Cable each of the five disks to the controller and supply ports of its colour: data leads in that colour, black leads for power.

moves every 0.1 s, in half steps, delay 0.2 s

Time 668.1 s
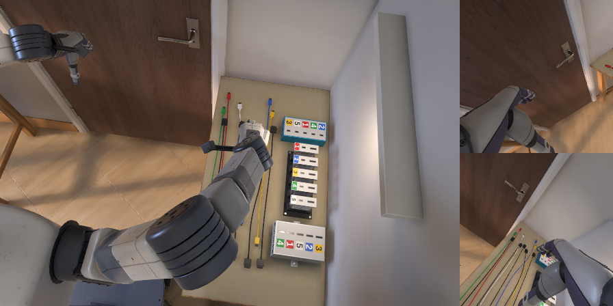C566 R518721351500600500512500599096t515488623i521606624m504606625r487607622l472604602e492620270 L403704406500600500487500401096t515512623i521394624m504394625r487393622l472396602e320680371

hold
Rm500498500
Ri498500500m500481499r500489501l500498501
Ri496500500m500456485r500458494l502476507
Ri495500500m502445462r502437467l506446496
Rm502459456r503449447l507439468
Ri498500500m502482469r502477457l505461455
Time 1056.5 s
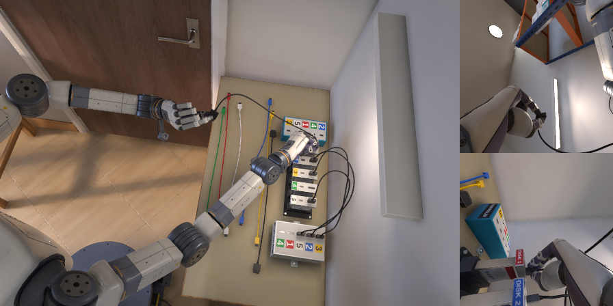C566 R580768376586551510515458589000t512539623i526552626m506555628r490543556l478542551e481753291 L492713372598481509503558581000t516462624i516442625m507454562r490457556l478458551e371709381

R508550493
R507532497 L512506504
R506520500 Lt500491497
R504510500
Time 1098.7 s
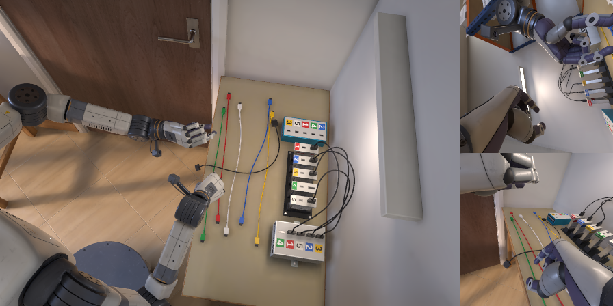C566 R487783347484595528574493567018t515524624i515570625m506544574r490540566l479539560e452781250 L492743378592507539462544582012t515472624i515433626m506456574r490460566l479461559e361720384

R453526527468480463500 L472482532513504506500
R453524529468482463500 L470482533513504506500
R453522533467484466500 L469484531513502506500
R455522539467484466500 L467484532513502506500
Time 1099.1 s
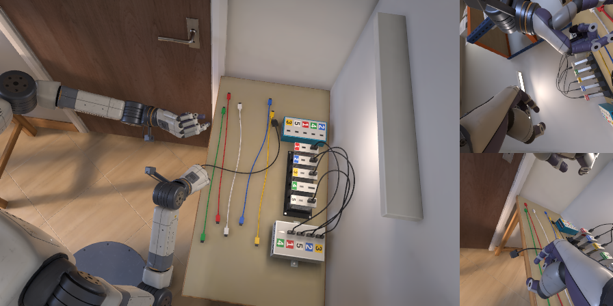C566 R478788351507600506562491578018t515524624i515571625m506544574r490540566l478539560e454781257 L486740385593507536463534587012t515472624i515433626m506456574r490460566l479461559e356711388

R459520548465484466500 L467486532510500505500e474462510
R465514559464484469500e518472592 L465486531508500503500
R478502575462486474500e523458613 L464486529507498502500
R495492588463492478500e510450625 L463486527507496502500
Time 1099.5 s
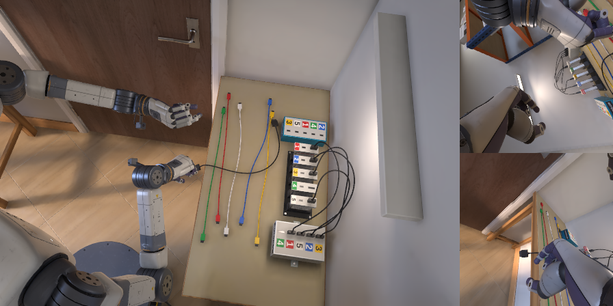C566 R470793359531594485551497586019t515524624i515571625m506544574r490540566l478539560e455778272 L480737391593507536463525589012t515472624i515433626m506456574r490460566l479461559e350704390

R507498583466494483500 L464490525504494500500
R518510568469496486500 L467490521503494501500
R522524539479498491500 L475494512500494500500
R522528513490498495500 L484494508
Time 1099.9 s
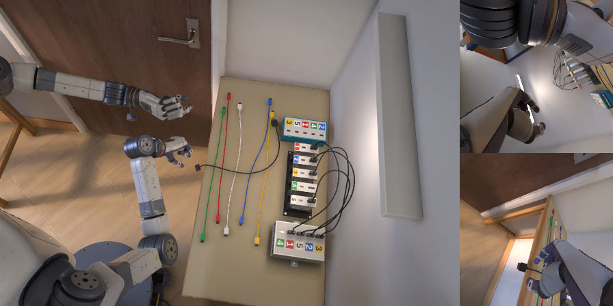C566 R470792374546581464546513588019t515524624i515571625m506544574r490540566l478539560e456768294 L472734397592506539460522589012t515472624i515433626m506456574r490460566l479461559e343702392

R516522496 L491498504500498500500
hold
hold
hold
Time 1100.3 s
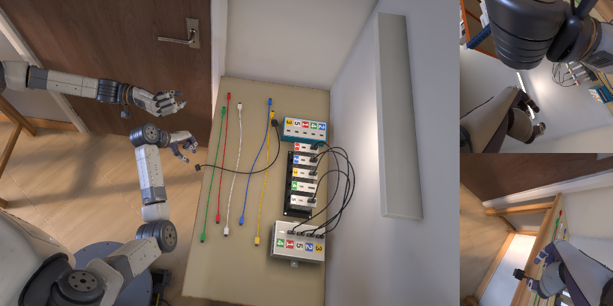C566 R474796377549577458546518587019t515524624i515571625m506544574r490540566l478539560e456767296 L469733398591506541458521588012t515472624i515433626m506456574r490460566l479461559e340702392

hold
hold
hold
R507510495501502502500
R513520490499504503500
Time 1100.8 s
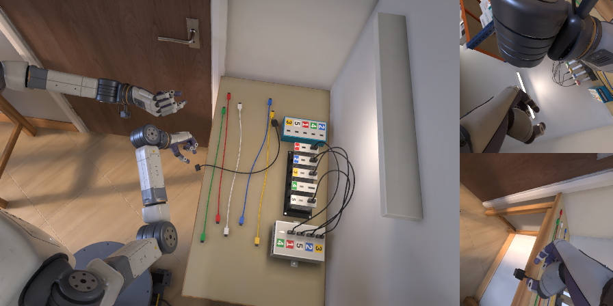C566 R474796377549577459546518587019t515524624i515571625m506544574r490540566l478539560e456767296 L469733398591506542458521588012t515472624i515433626m506456574r490460566l479461559e340702392

R522530485499504503500
R523532482499504503500
R525534482499504503500
R521532483
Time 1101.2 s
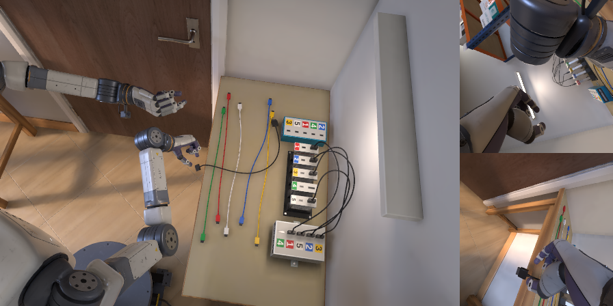C566 R478801374546578457548519586019t515524624i515571625m506544574r490540566l478539560e457768293 L469733398591506541458521588012t515472624i515433626m506456574r490460566l479461559e340702392

R516526487498502501500
R511520489
hold
hold
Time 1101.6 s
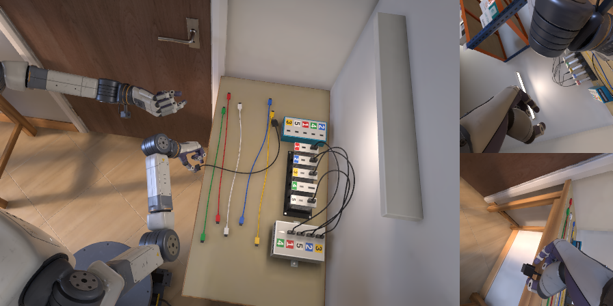C566 R481807371545578456549520585019t515524624i515571625m506544574r490540566l478539560e458769290 L469733398591506541458521588012t515472624i515433626m506456574r490460566l479461559e340702392

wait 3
Rt500505500i500495500
R500500500
Ri500494500
Rt500504500i500494500
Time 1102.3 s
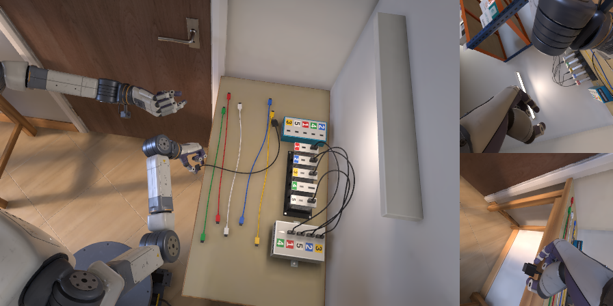C566 R482807371545578456549520585015t515526624i515568626m506544574r490540566l478539560e458770290 L469733398591506541458521588012t515472624i515433626m506456574r490460566l479461559e340702392

Ri500494500
Rt500503500i501494500
Rt500503500i501494500
Rt500504500i501494500
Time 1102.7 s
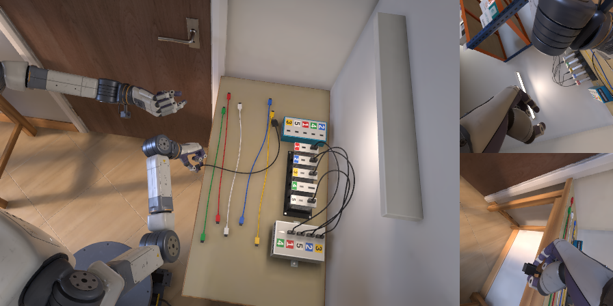C566 R482807371545578456549520585007t515530624i515561626m506544574r490540566l478539560e458770290 L469733398591506541458521588012t515472624i515433626m506456574r490460566l479461559e340702392

Rt500504500i501494500
Rt500504500i501494499
Rt500504499
Rt501512496i502488495m500500498r500500498l500500498
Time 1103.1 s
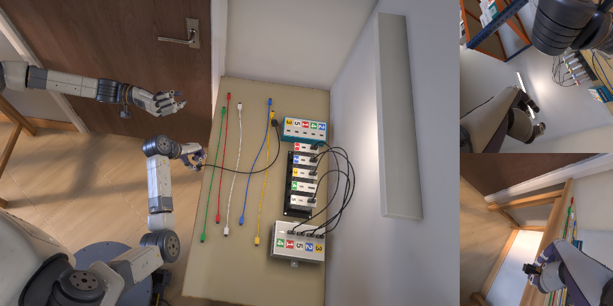C566 R482807371545578456549520585001t515533625i516555626m506544574r490540566l478539560e458770290 L469733398591506541458521588012t515472624i515433626m506456574r490460566l479461559e340702392

Rt502520492i503481491m500500497r500500497l501500497
Rt503522491i504480490m500500497r500500497
Rt503522492i503480491m500500497r500500497l501501497
Rm500500497r500500497
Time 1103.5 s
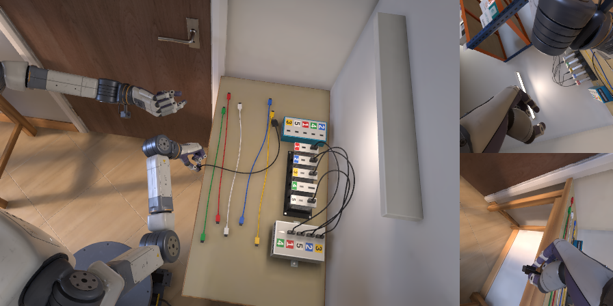C566 R482807371545578456549520585000t515535624i518553625m506544572r490540564l479539558e458770290 L469733398591506541458521588012t515472624i515433626m506456574r490460566l479461559e340702392

Rt504522492m500500497r500500497l500500498
Rm500500497r500500497l500500498
hold
Rm500500497r500501497l500501498
hold
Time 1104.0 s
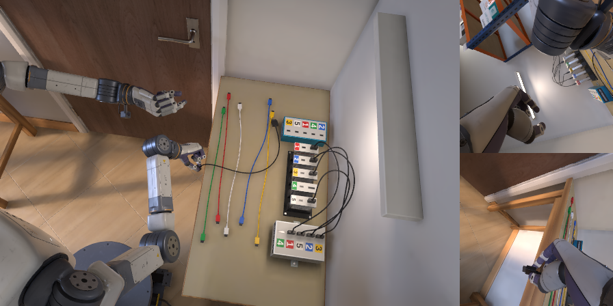C566 R482807371545578456549520585000t514535624i516553625m506544566r490540559l479540553e458770290 L469733398591506541458521588012t515472624i515433626m506456574r490460566l479461559e340702392

Rm500500497l500501498
hold
R500498500m500501498r500501499l500501499
R500482500501500502500
R499462498501498502500
R505438496498492507500t505522492r499502499
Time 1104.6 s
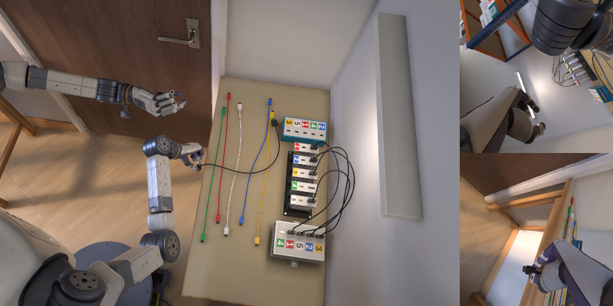C566 R481806371544578456549520585000t514535624i516553625m506545563r490542556l478542551e458770290 L469733398591506541458521588012t515472624i515433626m506456574r490460566l479461559e340702392

R513426490499486513500
R528424485498480522500 L499502503500502500500
R539434478498474529500 L498506501498504501500
R548446475497470531500 L502514484496506501500
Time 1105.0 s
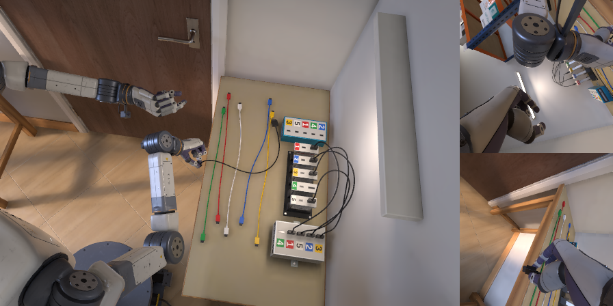C566 R484793369541582459539524589000t515535624i516553625m506545563r490543556l478542551e464768289 L469733399591506541459521588012t515472624i515433626m506456574r490460566l479461559e340702392

R551454476497468531500 L510526460496506501500
R548454479498466529500 L516536436498506501500
R545448484503464525500 L519542422499506503500e518538495
R538438492507464519500 L522546414e519544493
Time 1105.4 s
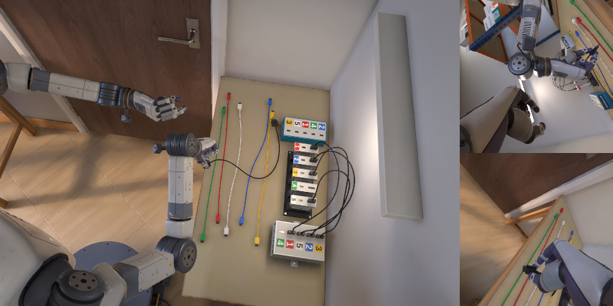C566 R493783365532589466512531594000t515535624i516553625m506545563r490543556l478542551e473764284 L470738392592508537462523590012t515472624i515433626m506456574r490460566l479461559e342705392

R530428501513464512500 L528548412501504502500
R518422508519464504500 L535548413501506502500
R512418515521468498500 L542548421499506503500
R505424518521472494500 L554542440
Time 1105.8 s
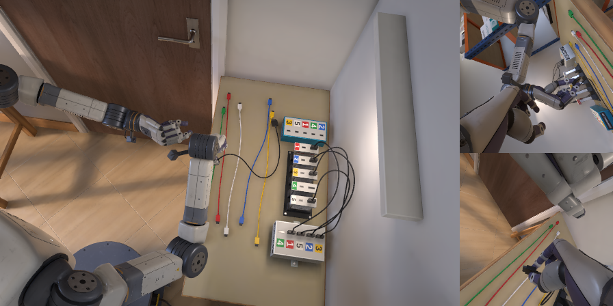C566 R499769365531594482485523596000t515535624i516553625m506545563r490543556l478542551e480759283 L476747374594509534465522591012t515472624i515433626m506456574r490460566l479461559e347715390

R500436517521478492500 L560534462500502500500
R497454514517484493500 L553522486500502500500
R497468510511490496500 L540512497
R498482507 L521504505
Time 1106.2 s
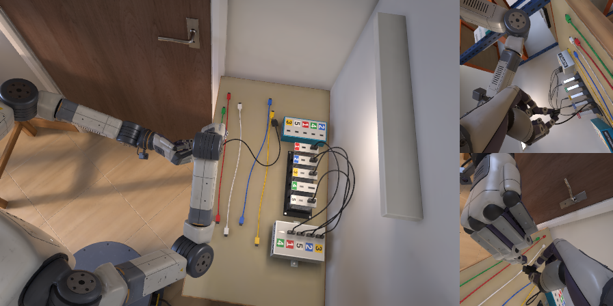C566 R500756369536593501470511595000t515535624i516553625m506545563r490543556l478542551e483756283 L487755365594510532466522592012t515472624i515433626m506456574r490460566l479461559e358722384

Le510490498
R498500501500500500500
hold
hold
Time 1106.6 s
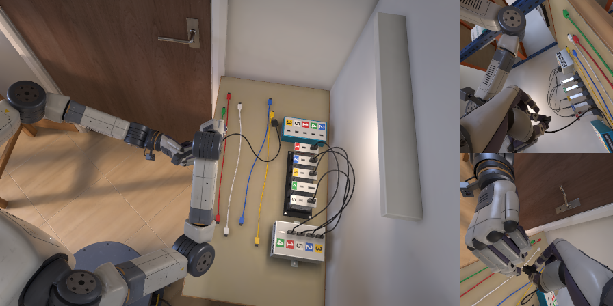C566 R499753370537593503468509594000t515535624i516553625m506545563r490543556l478542551e484755284 L489755365594510532467523592012t515472624i515433626m506456574r490460566l479461559e362721384

Rt506522491i504480491
hold
hold
hold
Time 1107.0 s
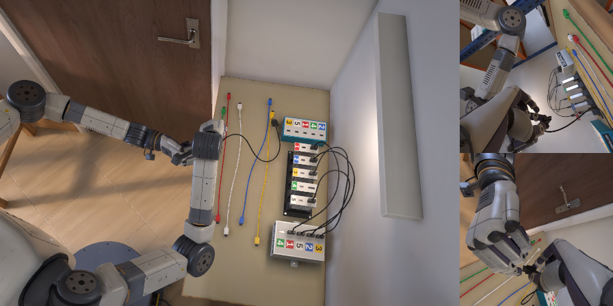C566 R499753370537593504468509594000t515535624i516553625m506545563r490543556l478542551e484755284 L489755365594510532467522592012t515472624i515433626m506456574r490460566l479461559e362721384

hold
L510502505501502502500t500497501i500502500
L520504507499504503500t501496499i501507498
L528502511499504503500t500498500i500502499
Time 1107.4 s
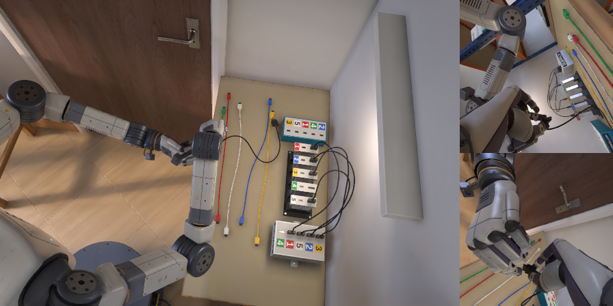C566 R499753370537593503468509594000t516535624i516553625m506545563r490543556l478542551e484755284 L490755366594511532467522592011t515471624i515434626m506456574r490460566l479461559e362720383

L528504511499504503500t500499500
L525502510i499498501
L517504506
L510502503
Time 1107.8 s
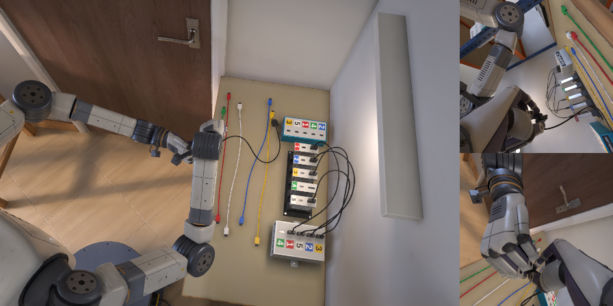C566 R500754370537593503468509594000t516535624i516553625m506545563r490543556l478542551e484755284 L495756368595512529469522592008t515469624i515436625m506456574r490460566l479461559e369717381

hold
hold
Lt500495500
hold
Lt500495500
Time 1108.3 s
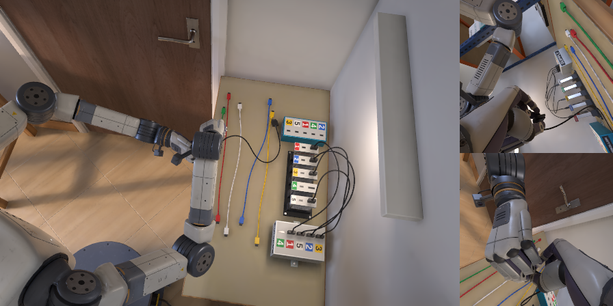C566 R500753370537593504468509594000t516536624i516553626m506545563r490543556l478542551e484755284 L497756368595512529469522592007t515468624i515436626m506456574r490460566l479461559e371717380

Lt500494500
Lt500497499i501503499
R500500500 Lt500491497i501510497m500500498r500500499l500500499
Rt504521492 Li501507498m500500499l500501500
Lt501483494i502514495m500500497r500500497l500500498
Lt502475491i504521492m500500497r500500497l501500497
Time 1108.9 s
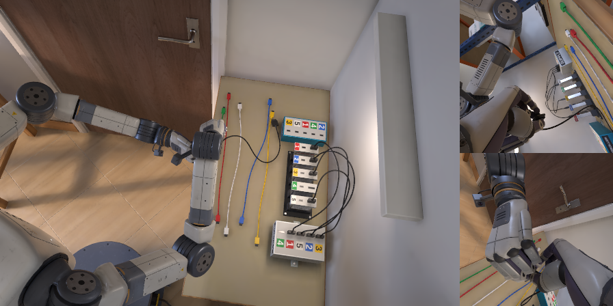C566 R500753370537593504468509594000t516536624i516553625m506545563r490543556l478542551e484755284 L497756368595512529469522592004t515465625i515436626m506456573r490460565l479461559e371717380

Li504522492m500500497r500500497
Lm500500497r500500497l501499498
Lt501477490m500500497r500500497l501499498
Lm500500497l500500498
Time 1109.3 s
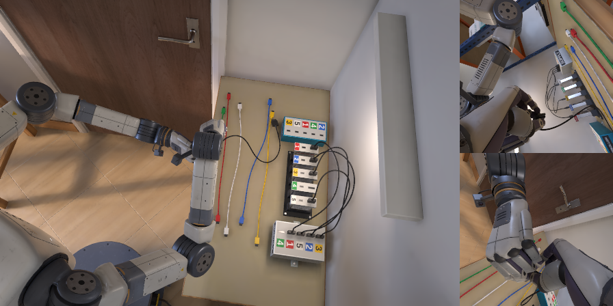C566 R500753370537593504468509594000t516535624i516553625m506545563r490543556l478542551e484755283 L497756368595512529469522592001t517463625i518438625m506456570r490460562l479461556e371717380

Lt499498499i497499500m500500506r500500505l500501504
Lt500490497i499508497m500500505r499500504l500501504
Lt501482493i500516494m500500501r499499501l500500501
Lt502478491i502520492m500500497r500500497l500500497
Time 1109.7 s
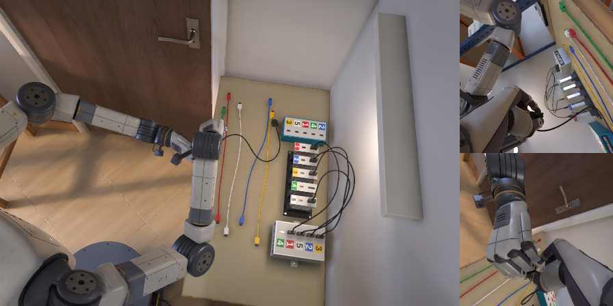C566 R499753370537593504468509594000t516535624i516553625m506545563r490543556l478542551e484755284 L497757368595513529469522592000t515462624i517439625m507456572r490460564l479461558e371717380

Li503520492m500500497r500500497l501500497
Lt503478491m500500497r500500497l501499498
Lm500500497r500500497l501499498
Lm500500497l500500498
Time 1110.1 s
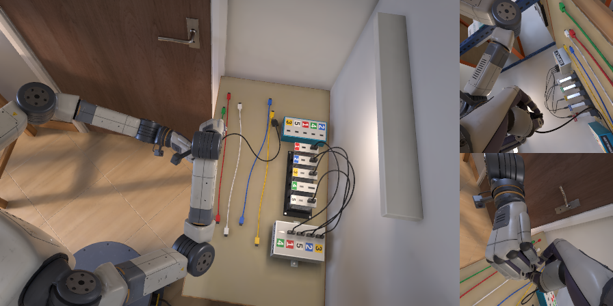C566 R499753370537593504468509594000t515536624i516553625m506545563r490543556l478542551e484755284 L497757368595513529469522592000t515461624i517440625m507456569r490460561l479461555e371717380

Lm500500497r500499497l500500498
Lm500500497l500499498
Lm500500497
Lm500499498r500499499l500499499
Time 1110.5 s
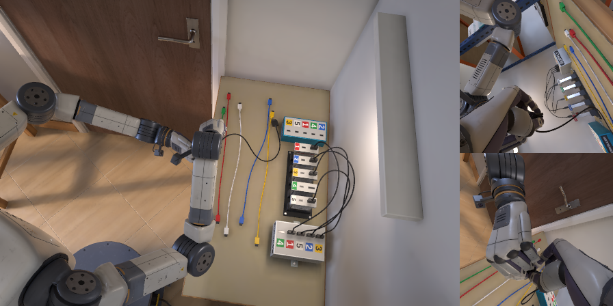C566 R499753370537593504468509594000t515536624i516553625m506545563r490543556l478542551e484755284 L497757368595513529469522592000t516461624i517440625m507456565r490459557l479460552e371717380

Ll500499499
Rt502511496i502490496 Lr499499499
Rt500499500i500499500 Lr499499499
Rt500498500i500502500
Rt500496500i499504500
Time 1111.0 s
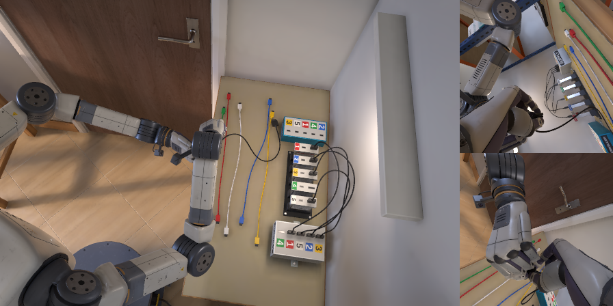C566 R499753370537593504468509594000t515535624i517553625m506545563r490543556l478542551e484755284 L497757368595513529469522592000t516461624i517440625m507455563r490458556l478458551e371717380

Rt500490500i498513499m500500502r500499502l500499501 Li502520492r500499500
Rt499487501i498515499m500497504r501496503l501498505 Lt501481492
Rt499486501i499511500m500500505r500499505l500499503 Li503520492
Rt499486502i500503501m500500504r500499503l501499505
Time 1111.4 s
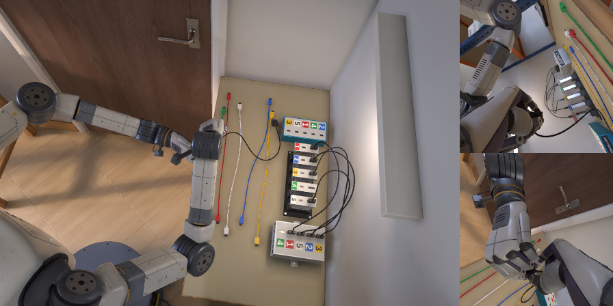C566 R499753370537593504468509594005t516533623i515561625m507545564r490542557l478541552e484755284 L497757368595513529469522592000t516458623i516440625m507455563r490457556l478458551e371717380

Rt499486502m500502505r500501505l501499504
Rt499486502i500498500m500500506
Rr500501503l500499502 Lt500484493
Rt499487502r500500502
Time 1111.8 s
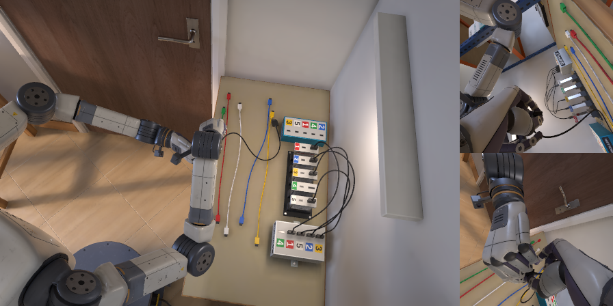C566 R499753370537593504468509594014t516527623i515568626m507544570r490541563l479539558e484755284 L497757367595512528469522593000t516457623i517438626m507455563r490457556l478458551e371717380

Rt499487502m500500501l500500501
Rt499486502
Rr500499501
Rt498486501 Lt501486494i502523490
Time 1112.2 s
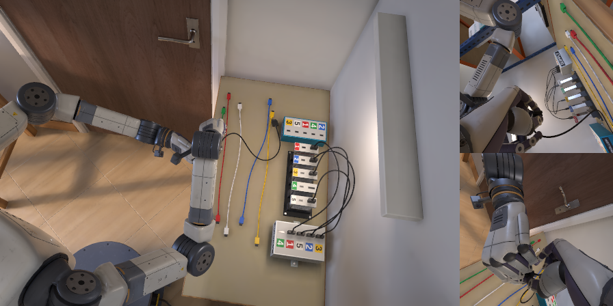C566 R499753370537593504468509594015t516525624i515567625m507544574r490541565l478539559e484755284 L497757367595512528470522593000t516456623i517438626m507455563r490457556l478458551e371717380

hold
hold
hold
R506500500
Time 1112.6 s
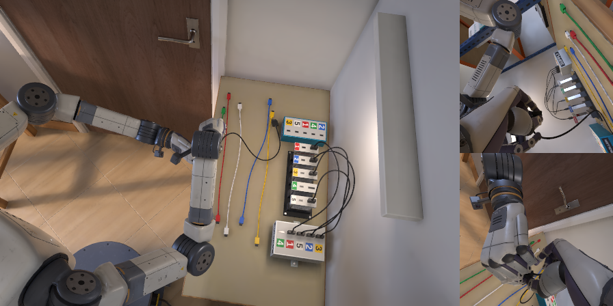C566 R499753371537593504468509594016t515525624i515567625m507544574r490540566l478539559e484755284 L497757367595513528470522593000t516456623i515438626m507455563r490457556l478458551e371717380

R508494503t498486502
R506482504t498486502
R499472503
R492464501t498499500 Lt501488495i504520492
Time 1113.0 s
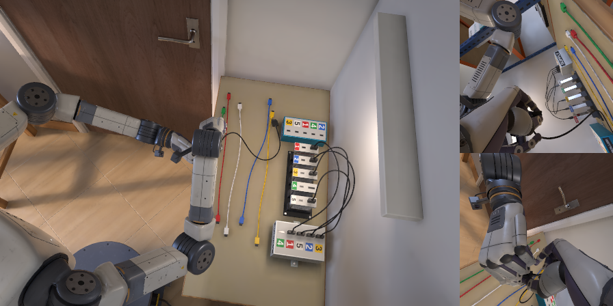C566 R500751371537593503468509594023t515518625i515567625m507544574r490540566l478539559e484754286 L497756367595512529469522593000t516457623i515439625m507455563r490457556l478458551e371717380

R485464499t500512499 Lt500493498i502512496m500500499
R487468499t501513499 Lt500495498i501510497
R490476497t501510499 Lt501493498i501509497
R496486500
